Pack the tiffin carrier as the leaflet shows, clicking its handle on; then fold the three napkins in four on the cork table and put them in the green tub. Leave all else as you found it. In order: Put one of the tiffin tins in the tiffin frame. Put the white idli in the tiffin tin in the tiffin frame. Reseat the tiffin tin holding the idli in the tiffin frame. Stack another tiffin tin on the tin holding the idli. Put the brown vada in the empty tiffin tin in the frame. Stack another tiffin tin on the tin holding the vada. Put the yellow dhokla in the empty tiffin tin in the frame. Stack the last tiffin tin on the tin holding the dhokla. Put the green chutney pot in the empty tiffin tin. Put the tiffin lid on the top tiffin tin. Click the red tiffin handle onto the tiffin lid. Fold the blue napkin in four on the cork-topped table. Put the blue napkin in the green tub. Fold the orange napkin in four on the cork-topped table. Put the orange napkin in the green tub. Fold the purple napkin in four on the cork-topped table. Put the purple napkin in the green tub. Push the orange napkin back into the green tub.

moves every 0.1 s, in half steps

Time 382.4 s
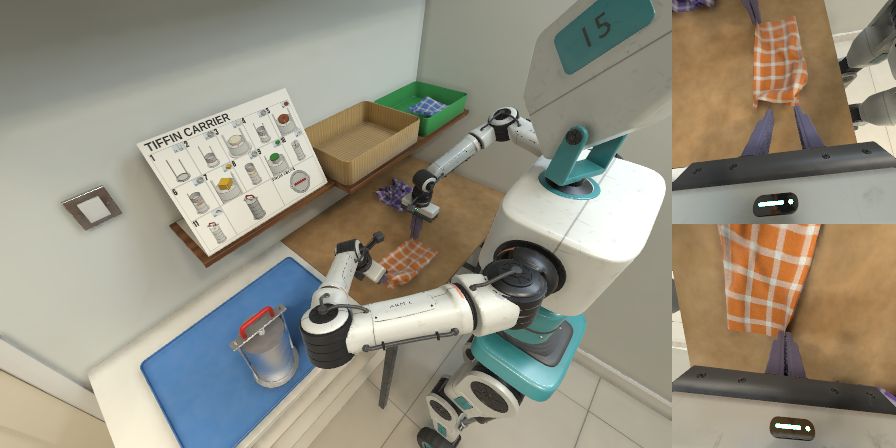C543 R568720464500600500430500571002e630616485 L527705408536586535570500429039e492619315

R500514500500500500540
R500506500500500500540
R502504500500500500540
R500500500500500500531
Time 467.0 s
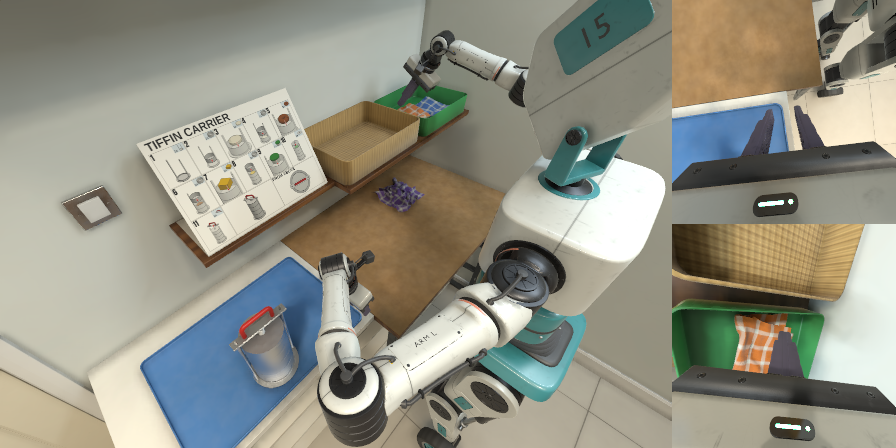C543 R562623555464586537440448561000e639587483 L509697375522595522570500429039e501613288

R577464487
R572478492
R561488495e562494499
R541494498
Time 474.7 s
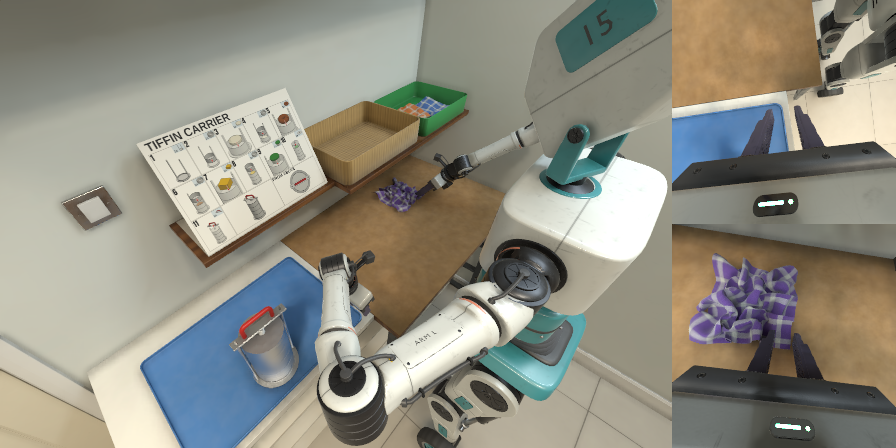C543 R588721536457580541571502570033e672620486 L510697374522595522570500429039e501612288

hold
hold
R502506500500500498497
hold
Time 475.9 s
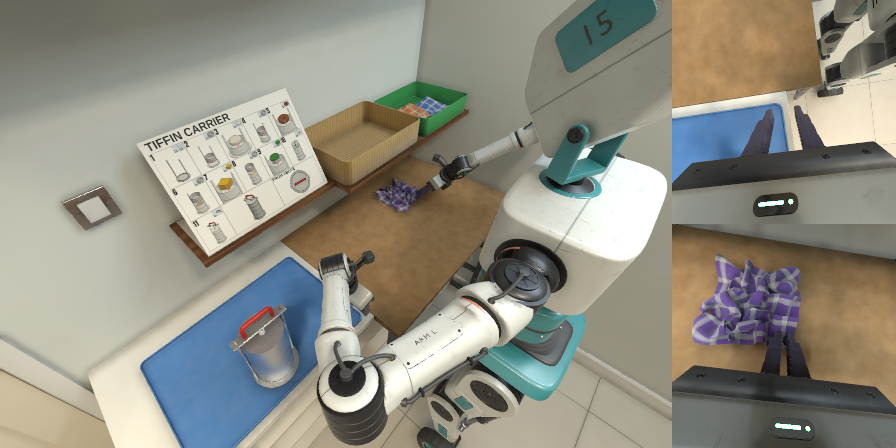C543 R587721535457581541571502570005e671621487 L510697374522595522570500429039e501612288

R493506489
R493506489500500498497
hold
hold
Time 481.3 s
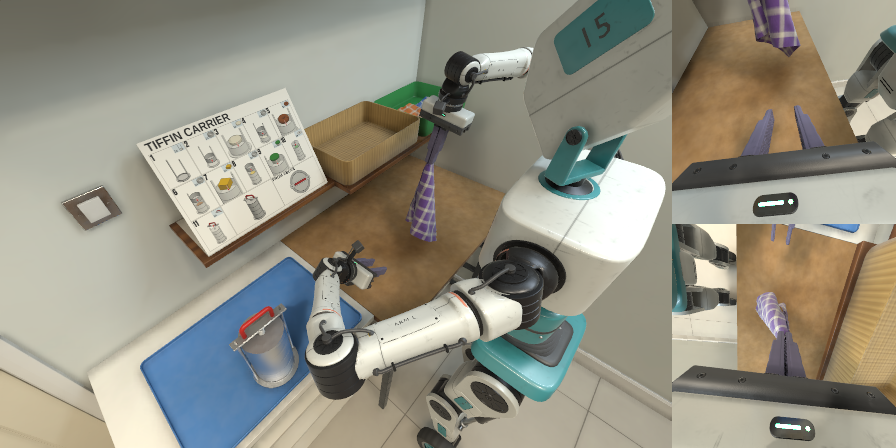C543 R566626453490599510431486571002e642570475 L526696411556562555570500429039e495624305

hold
hold
hold
hold
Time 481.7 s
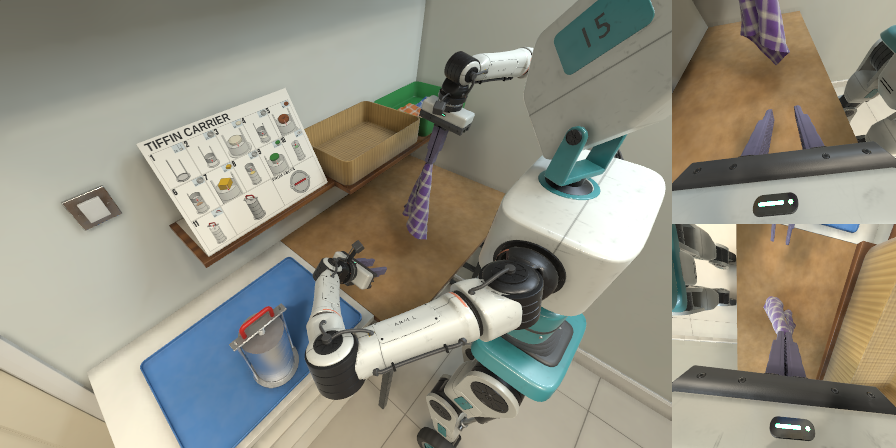C543 R566626453490599510431486571002e641570475 L526696411556562555570500429039e495624305

hold
hold
hold
hold
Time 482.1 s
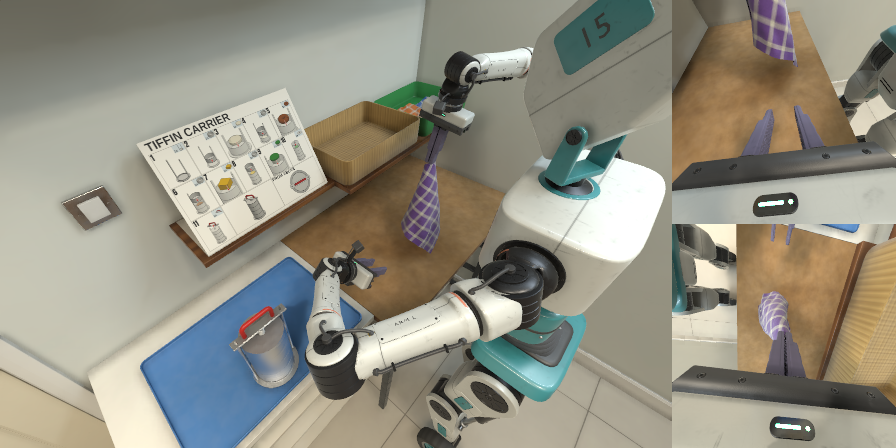C543 R566626453490599510431486571002e641570475 L526696411556562555570500429039e495624305

hold
hold
hold
hold
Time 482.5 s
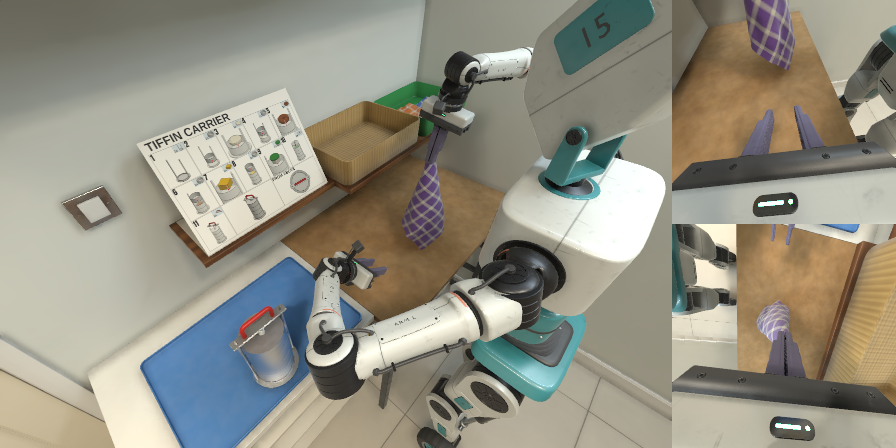C543 R566627453490599510431486571002e641570475 L526696411556562555570500429039e495624305

hold
hold
hold
hold
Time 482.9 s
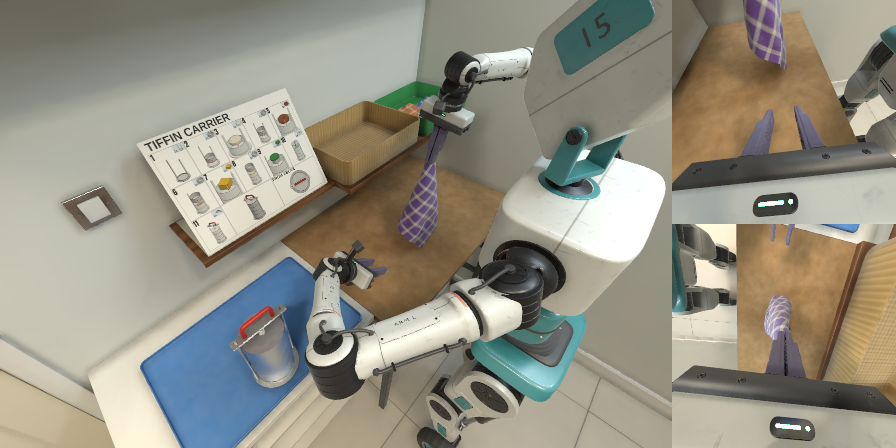C543 R566626453490599510431486571002e641570475 L526696411556562555570500429039e495624305

hold
hold
hold
hold
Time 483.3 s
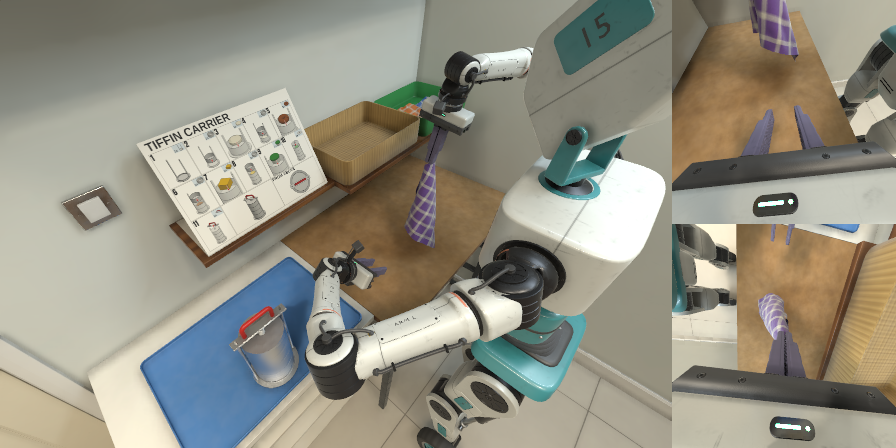C543 R566626453490599510431486571002e641570475 L526696411556562555570500429039e495624305

hold
hold
hold
hold
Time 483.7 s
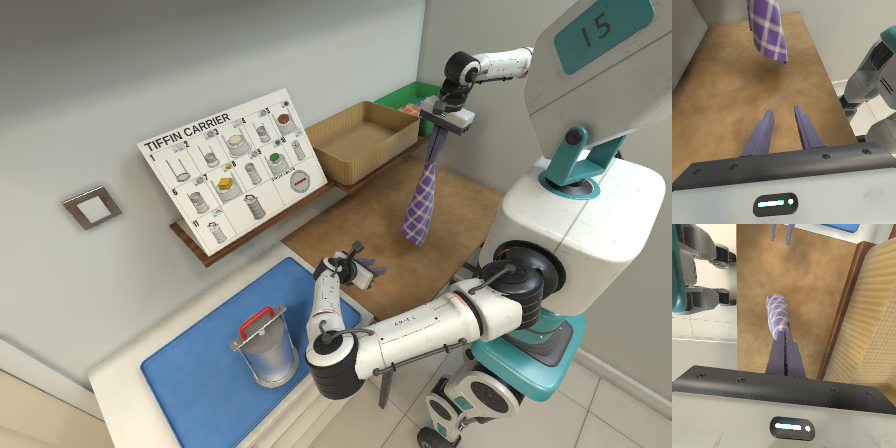C543 R566626453490599510431486571002e641570475 L526696411556562555570500429039e495624305

hold
hold
hold
hold
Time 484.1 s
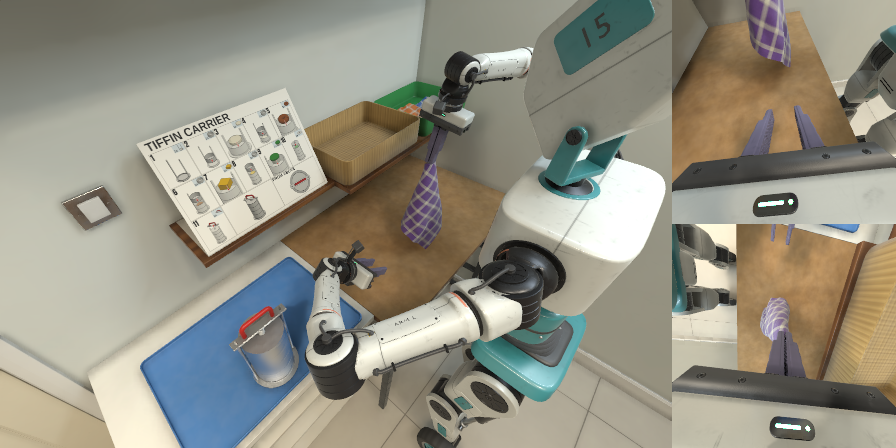C543 R566626453490599510431486571002e641570475 L526696411556562555570500429039e495624305

hold
hold
hold
hold
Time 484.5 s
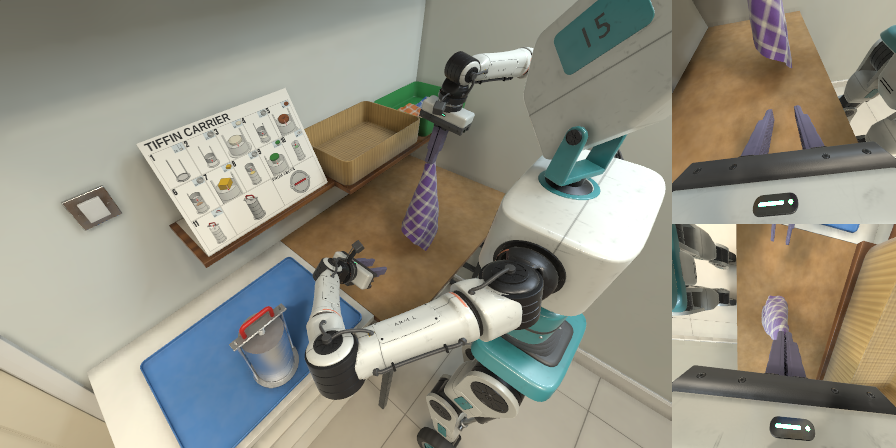C543 R566626453490599510431486571002e641570475 L526696411556562555570500429039e495624305

hold
hold
hold
hold
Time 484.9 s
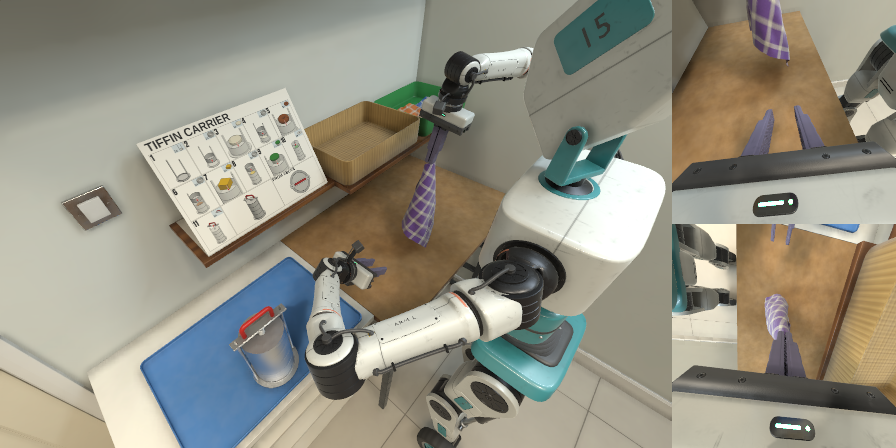C543 R566626453490599510431486571002e641570475 L526696411556562555570500429039e495624305

hold
hold
hold
hold
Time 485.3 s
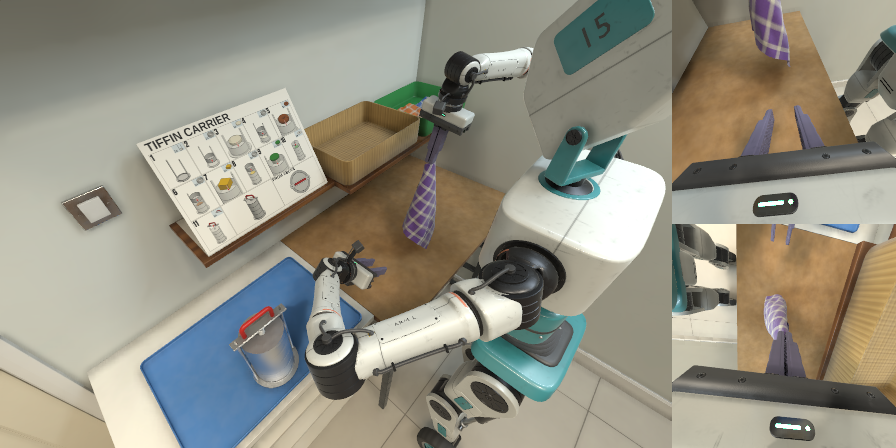C543 R566626453490599510431486571002e641570475 L526696411556562555570500429039e495624305

hold
hold
hold
hold
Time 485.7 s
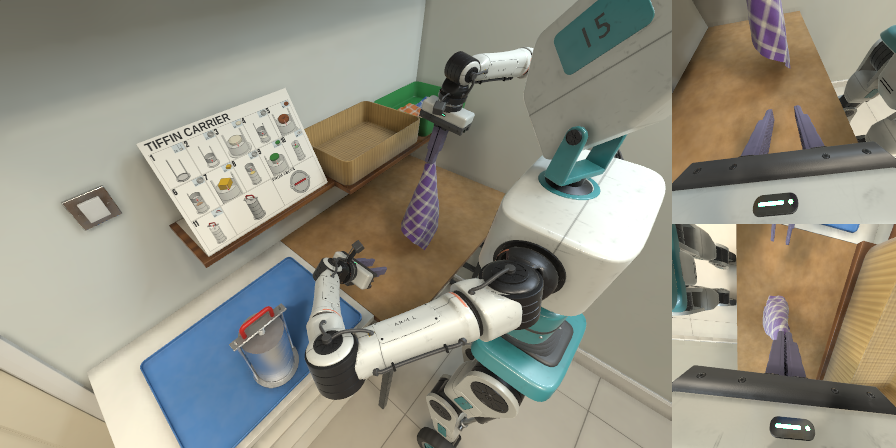C543 R566626453490599510431486571002e641570475 L526696411556562555570500429039e495624305

hold
hold
hold
hold
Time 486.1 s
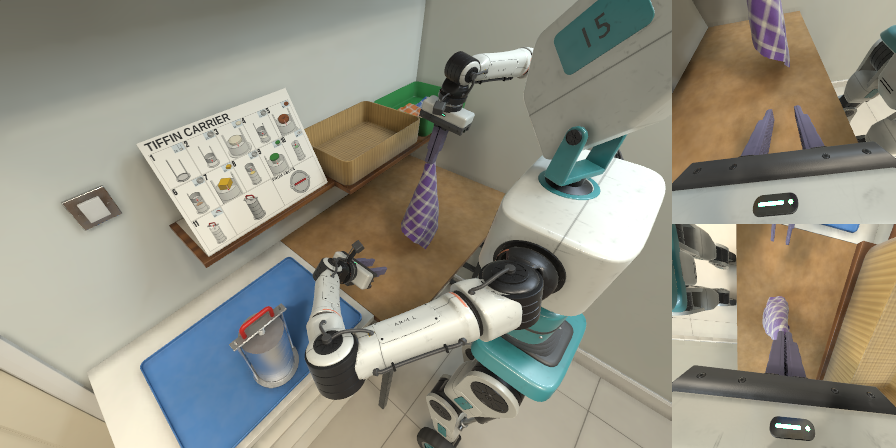C543 R566626453490599510431486571002e641570475 L526696411556562555570500429039e495624305

hold
hold
hold
hold
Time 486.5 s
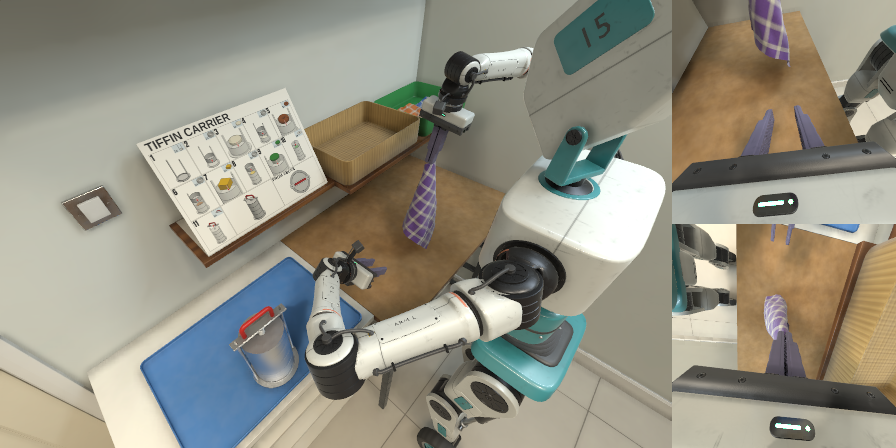C543 R566626453490599510431486571002e641570475 L526696411556562555570500429039e495624305

hold
hold
hold
hold
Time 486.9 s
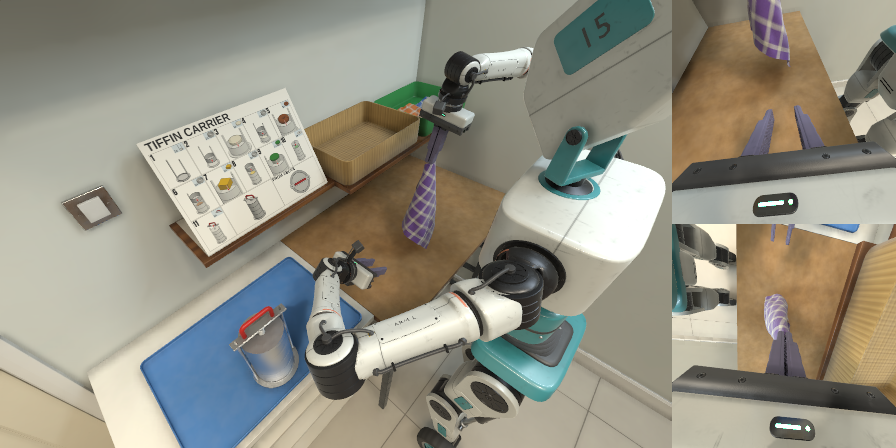C543 R566626453490599510431486571002e641570475 L526696411556562555570500429039e495624305

hold
hold
hold
hold
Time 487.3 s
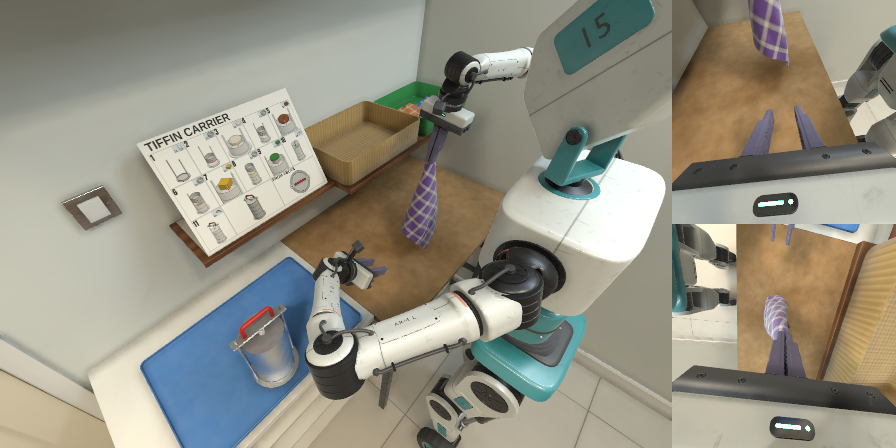C543 R566626453490599510431486571002e641570475 L526696411556562555570500429039e495624305

hold
hold
hold
hold
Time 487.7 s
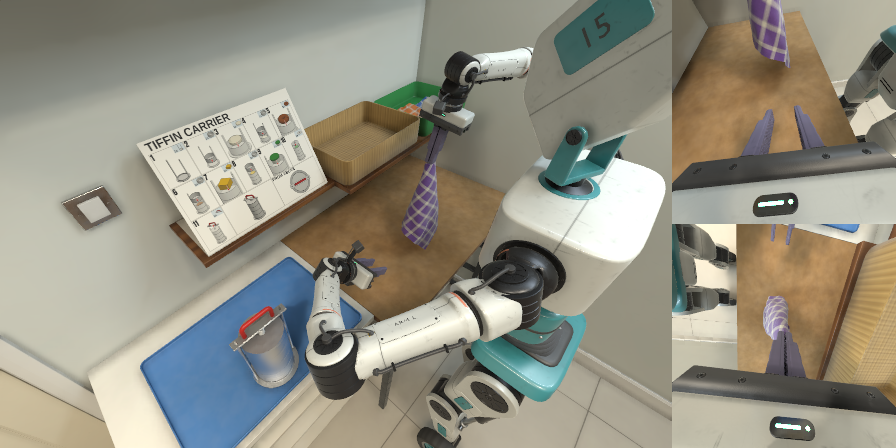C543 R566626453490599510431486571002e641570475 L526696411556562555570500429039e495624305

hold
hold
hold
hold
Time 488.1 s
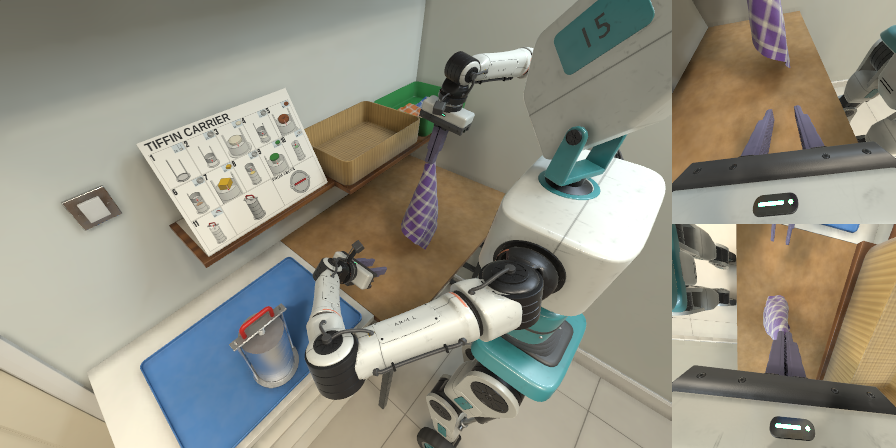C543 R566626453490599510431486571002e641570475 L526696411556562555570500429039e495624305

hold
hold
hold
hold
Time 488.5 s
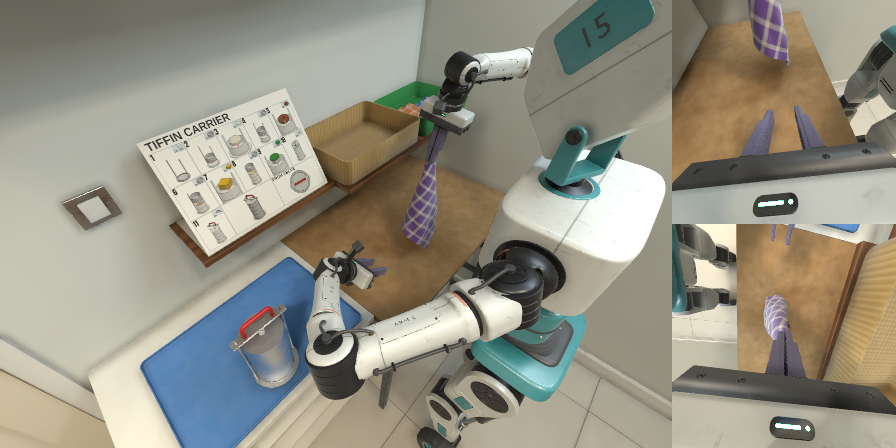C543 R566626453490599510431486571002e641570475 L526696411556562555570500429039e495624305

hold
hold
hold
hold
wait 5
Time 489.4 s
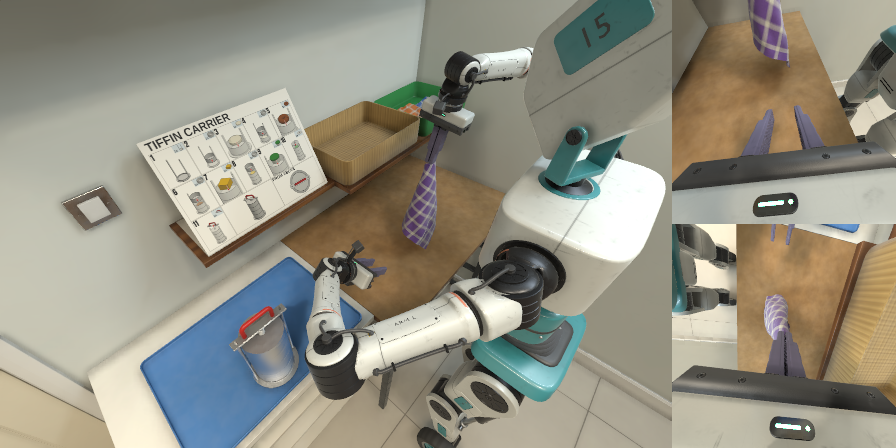C543 R566626453490599510431486571002e641570475 L526696411556562555570500429039e495624305

hold
hold
hold
hold
